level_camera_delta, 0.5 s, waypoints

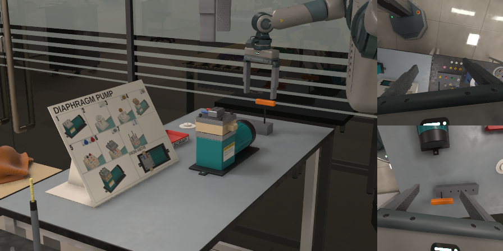R 266 465 1917, 0 100 0, -69 -1 73, 116. L 47 108 903, 0 100 0, -24 0 -97, 128. Base. Camera 640, 0 30 96, 100 0 0

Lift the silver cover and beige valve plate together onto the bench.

R410462346500573500500 L500500500 B500500500
